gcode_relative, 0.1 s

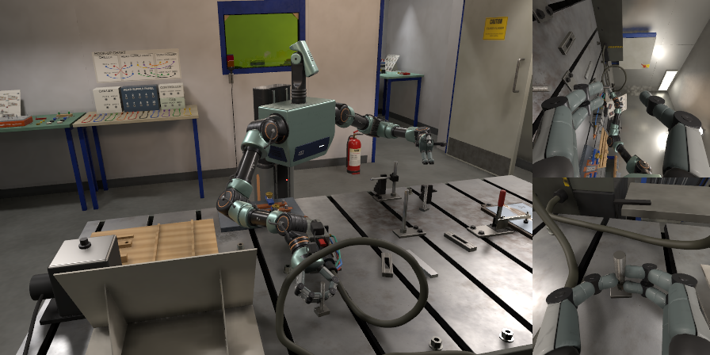R 648 -591 62, 78 -36 -51, -39 -92 5, 6, tips 0 -13 129, 12 11 130, -12 10 131. L 523 253 239, 52 -85 -4, -4 -7 100, 51, tips 0 35 145, 12 -33 147, -12 -33 146. Base. Camera 1165 -1267 707, -68 65 -34, 70 72 -4

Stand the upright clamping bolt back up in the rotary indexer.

T1 G91 G1 X11.1 Y-4.8 Z-1.1 A0.0 B0.1 C0.8 S0.0
T2 G91 G1 X0.6 Y0.0 Z-0.3 A0.0 B0.0 C0.0 S51.0
